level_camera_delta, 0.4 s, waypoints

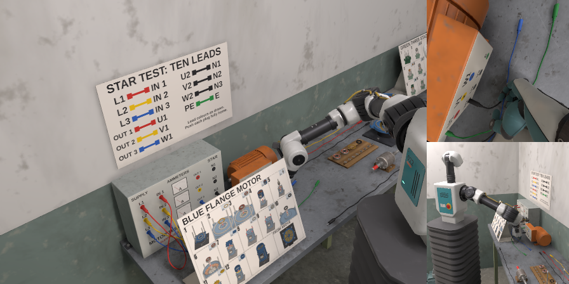R 93 943 1114, -82 51 -27, 42 85 32, 10, tips 18 29 106, 17 65 108, 7 43 74, -10 40 66, -22 39 60. Base. Camera 1004, -5 52 85, 100 9 0

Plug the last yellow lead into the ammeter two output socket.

R496470507510481490501t500500500i500500499m500500500l500500500 B500500500
